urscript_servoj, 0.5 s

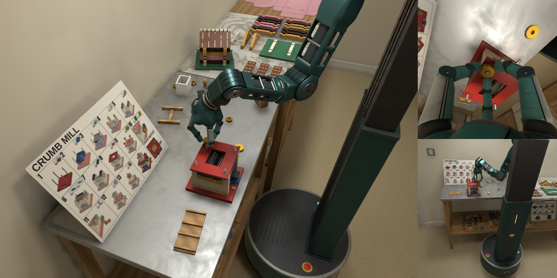R joints -50 13 101 -27 -85 -140, 382 286 993, 0 -1 -100, -100 -9 0, 30, tips 0 -23 152, 21 12 152, -20 11 152. Torso joints 837. Base. Camera 95 964 1700, 28 -67 -69, -92 -38 0
servoj([-0.8781, 0.2311, 1.7695, -0.4765, -1.4836, -2.4400])
rq_move(204)
set_thumb([0.000, -0.023, 0.152])
set_index([0.021, 0.012, 0.152])
set_middle([-0.020, 0.011, 0.152])
set_torso([0.837])
set_base([0.000, 0.000, 0.0000])

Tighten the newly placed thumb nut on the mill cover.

servoj([-0.8664, 0.2163, 1.7864, -0.4308, -1.4430, -2.5133])
rq_move(240)
set_thumb([0.000, -0.016, 0.151])
set_index([0.013, 0.007, 0.150])
set_middle([-0.012, 0.008, 0.150])
set_base([0.000, 0.000, -0.0002])
